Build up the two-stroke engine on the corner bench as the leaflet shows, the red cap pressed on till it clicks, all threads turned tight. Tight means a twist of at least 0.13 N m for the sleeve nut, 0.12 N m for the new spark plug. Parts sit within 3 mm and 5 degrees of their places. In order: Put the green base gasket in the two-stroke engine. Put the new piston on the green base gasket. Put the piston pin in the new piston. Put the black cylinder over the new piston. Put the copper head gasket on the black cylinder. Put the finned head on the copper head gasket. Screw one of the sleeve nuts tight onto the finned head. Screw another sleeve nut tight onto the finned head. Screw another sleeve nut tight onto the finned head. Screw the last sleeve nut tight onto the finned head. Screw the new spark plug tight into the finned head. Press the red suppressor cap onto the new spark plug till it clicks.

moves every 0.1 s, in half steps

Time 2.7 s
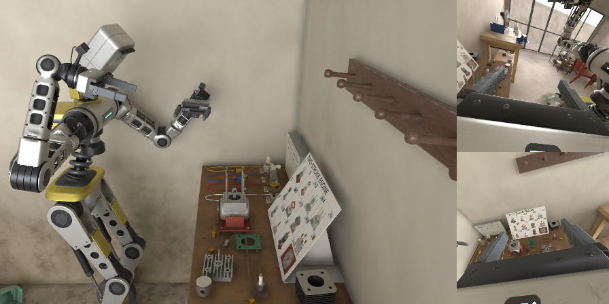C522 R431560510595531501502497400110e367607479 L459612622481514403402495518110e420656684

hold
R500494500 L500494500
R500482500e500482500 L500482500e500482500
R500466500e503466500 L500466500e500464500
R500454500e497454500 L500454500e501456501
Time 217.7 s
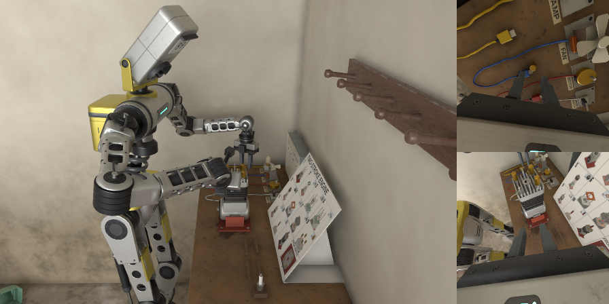C522 R497642527512564576599500484028e433600442 L520687664500600499584499445032e449640677

R500500500500500500500 L503502506504488501500e507490510
L501500501
hold
hold
hold
L501520501
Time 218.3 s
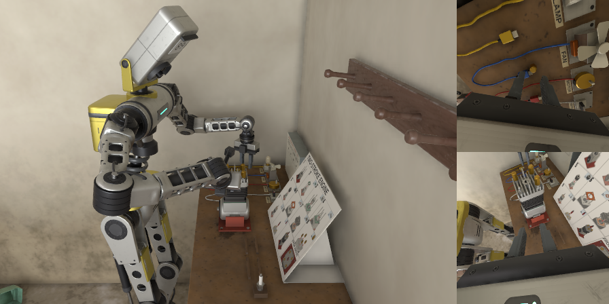C522 R497642527513564576599500484028e433600442 L520687665500600500586500448032e450638678

L501540501
L500550500
L500552500
L501542499
L501526499
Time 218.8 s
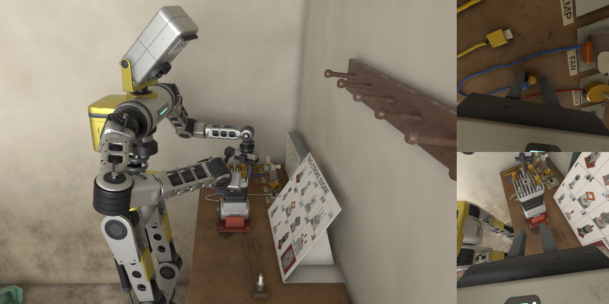C522 R497642527513564576599500484028e433600442 L520700665500600500585500448032e449641675

L500512500
hold
hold
hold
L500500500500500500468
hold
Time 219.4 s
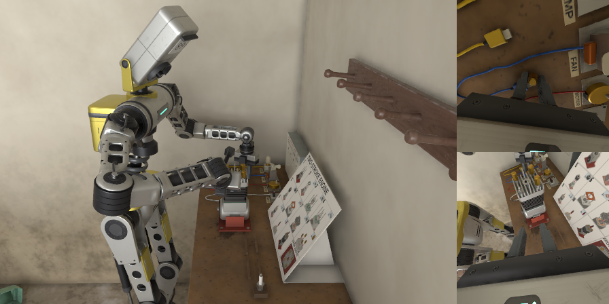C522 R497642527513564576599500484028e433600442 L520701665500600500585500448017e449642675

hold
hold
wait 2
L500488500
L500468500
L500442500
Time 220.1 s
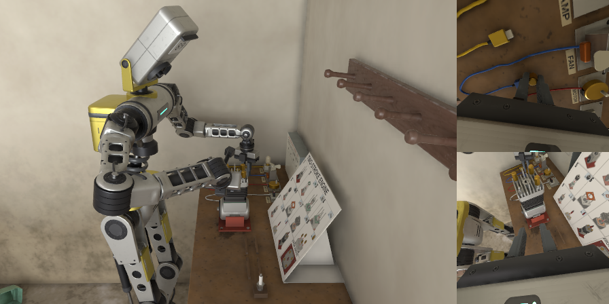C522 R497642527513564576599500484028e433600442 L520696665500600500585500448016e449641676

L500418500e505482514
L501398499e511462528
L501388499e519426554
L499386493499500501500e522402563
L495388483499502501500e523392556
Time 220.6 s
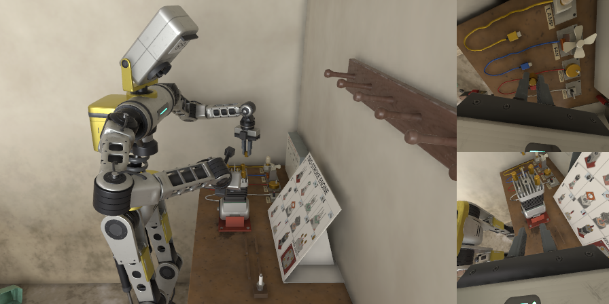C522 R497642527513564576599500484028e433600442 L520667664500600500585500448016e452625687

L489402457499504501500e526402539
L482428423499508501500e531440515
R500500500 L476450401499512501500e540470498
L474464392499512501500e548490487
L472466391497512500500e557502476
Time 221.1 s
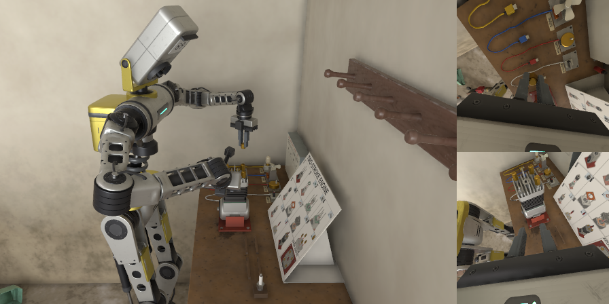C522 R497642527513564576599500484028e433600442 L515650640500600500580500440016e462611690

L471466389497512500500e566502467
L472468388499512501500e577498456
L474468389500514500500e584490446
L474468389500514500500e587480438
L472470388499512501500e588466429
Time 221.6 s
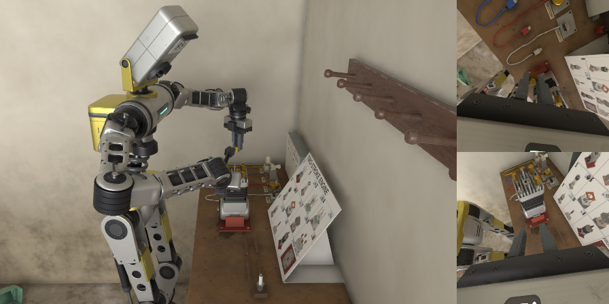C522 R497642527513564576599500484028e433600442 L507641610500600500572500431016e484609677

L472474388499512501500e583456425
L472482388497514500500e575446419
L471492386497514500500e567446408
L472502388499512501500e557470398
L476510398499510501500
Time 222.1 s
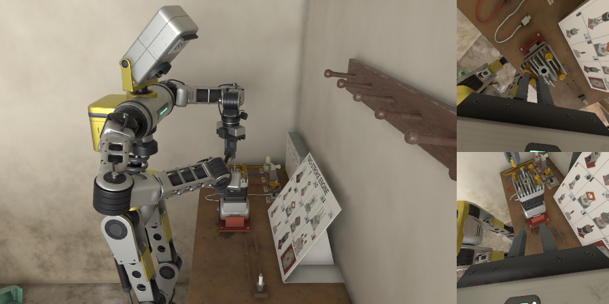C522 R497642527513564576599500484028e433600442 L500639579499600501564501423016e504597653

L479516412499510499500
L484522440
L492528472497502500500
L499524490499502501500
hold
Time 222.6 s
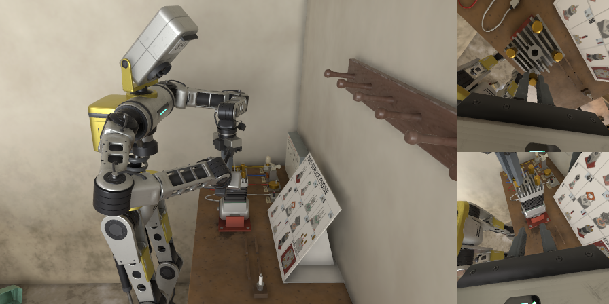C522 R497642527513564576599500484028e433600442 L497645568500600500560500420016e508600639

hold
hold
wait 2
L500502500
L501504501
L501506501
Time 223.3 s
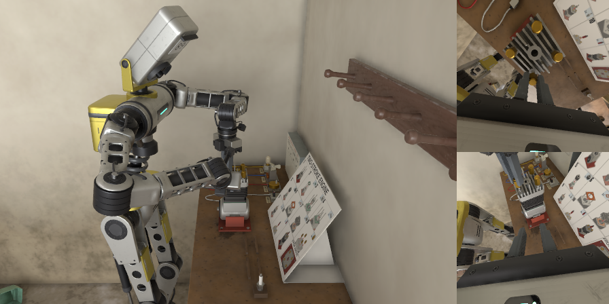C522 R497642527513564576599500484028e433600442 L497645568500600500560500420016e508601639

L500510500
L500512500
L500510500
L500510500
L500510500
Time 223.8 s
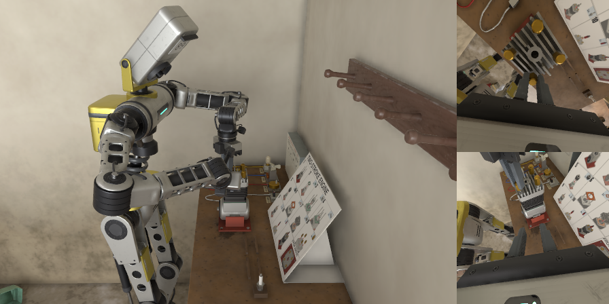C522 R497642527513564576599500484028e433600442 L497648568500600500560500420016e508602639

L500508500
hold
L500504500500500500500
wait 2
L500504500500546500500
L500504500500594500500
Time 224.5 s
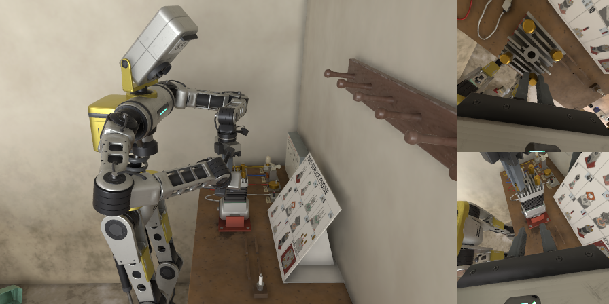C522 R497642527513564576599500484028e433600442 L497649568500600500540500408016e508602639

L500504500500612500500
L499504501500614500500
L499504501500614500500
L499504501500612500500
L500504503500612500500
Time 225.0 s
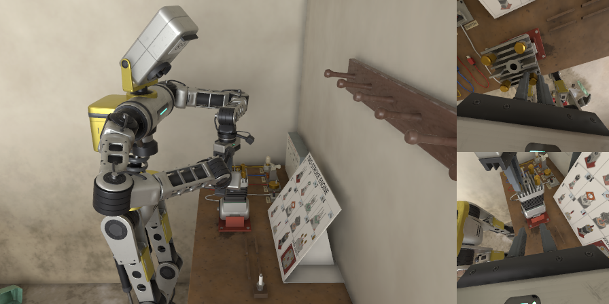C522 R497642527513564576599500484028e433600442 L497649568500600500439500421016e508600639

L500504503500614500500
L499504504500614500500e501484507
L500504506500614500500
L501504504500614500500
L501504504500612500500
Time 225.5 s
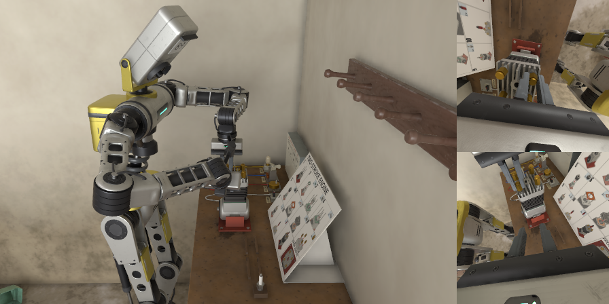C522 R497642527513564576599500484028e433600442 L497649568500600499401500515016e508597639

L503504506500612500500
L503504506501614499500
L503504506501614499500
L504504504501614499500
L504504504501612499500
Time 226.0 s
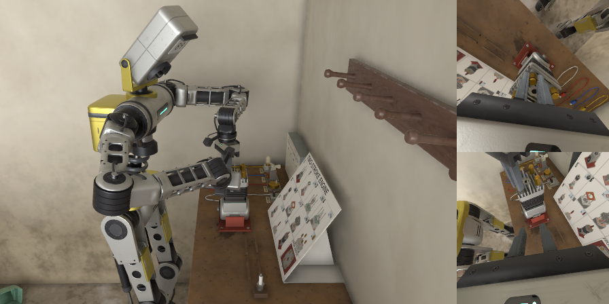C522 R497642527513564576599500484028e433600442 L497649568499600499466500594016e509595640

L504504504501612499500
L506504503501614499500
L506504503501614499500
L506504503500612497500
L504504501499612499500
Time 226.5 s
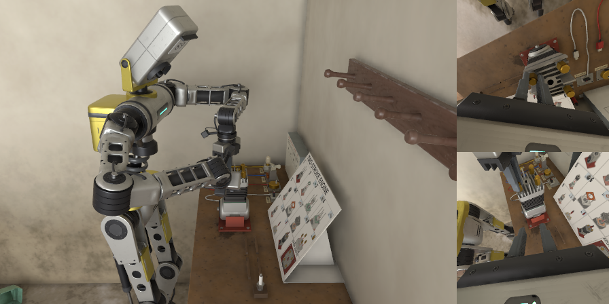C522 R497642527513564576599500484028e433600442 L497649568499600500565500576016e509594640

L506504500500614500500
L506504500501606499500
L504504499500566497500
hold
L503504500500504500500
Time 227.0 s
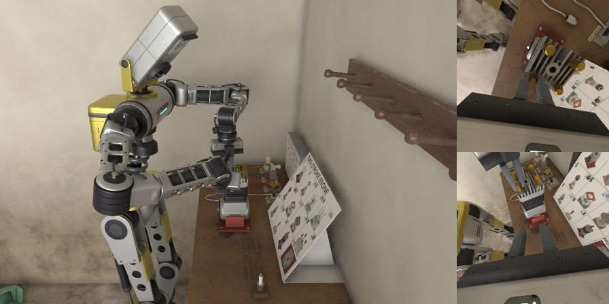C522 R497642527513564576599500484028e433600442 L497649568500600500597500524016e509593639

hold
hold
L500500500
hold
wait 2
L500500500500500500510
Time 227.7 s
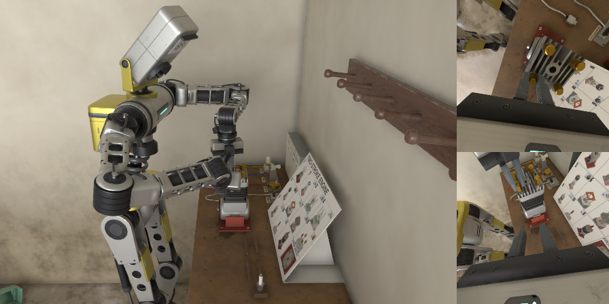C522 R497642527513564576599500484028e433600442 L497649568500600500597500524016e509593639

L500500500500500500509
hold
hold
L500500500500496500500
L501502499500460500500
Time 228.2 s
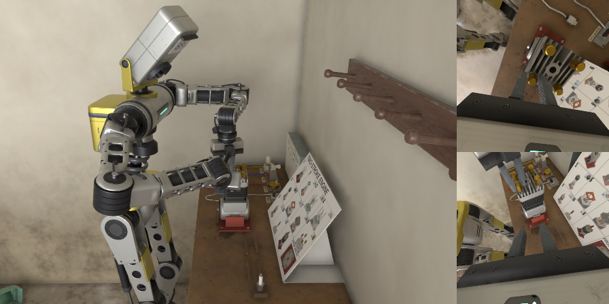C522 R497642527513564576599500484028e433600442 L497649568500600500596500529025e509593639

L503504500500414500500
L501504499500388500500
L500502500501382499500
L500500500501382499500
L500500500500382500500
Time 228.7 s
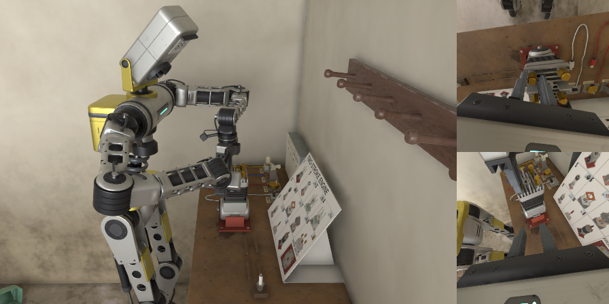C522 R497642527513564576599500484028e433600442 L497650568500600501522499598025e509595639

L500500500500382500500
L500500500500382500500
L500500500499382499500
L500500500499382499500
L500500500500382500500
